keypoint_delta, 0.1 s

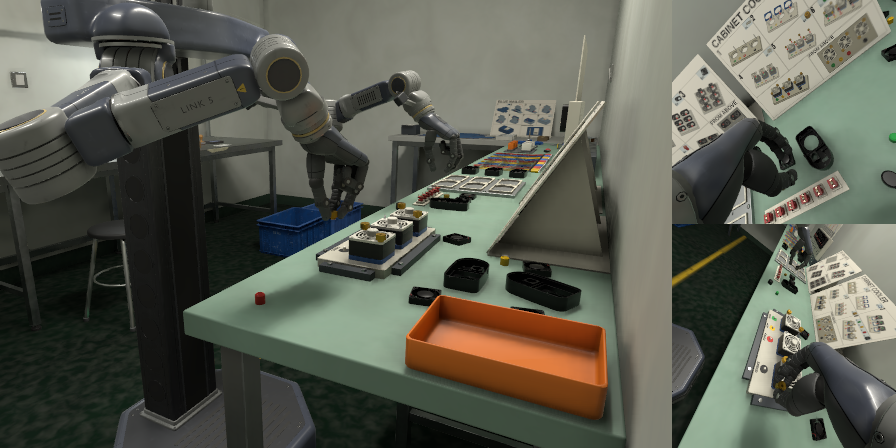R -6 169 713, -1 100 0, 69 0 72, 6, tips 15 36 124, 24 56 125, 6 58 125, -10 42 56, -22 41 51. L 273 169 1209, 0 100 0, -88 0 47, 22, tips 16 -28 125, 24 -65 125, 6 -65 125, -10 -40 66, -22 -40 59. Base. Camera 267, 0 26 97, 100 0 0

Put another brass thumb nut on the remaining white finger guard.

R542500522508499503496499497t501513496i499494498m500495497r500500500l501499501 L500500500503500499495500503t500500500i500500500m500500500r500500499l501500499 B500500500
